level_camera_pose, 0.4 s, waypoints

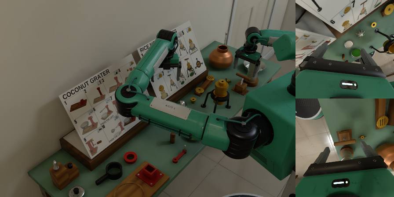R 524 974 1445, -1 100 0, -74 -1 67, 104. L 83 879 1239, 0 100 1, 100 0 6, 110. Base. Camera 1111, 0 63 78, 100 0 0
R631744611499600500426499567104 L521720560500600501600500506110 B500500500

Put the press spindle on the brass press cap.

R631754611 L521720559
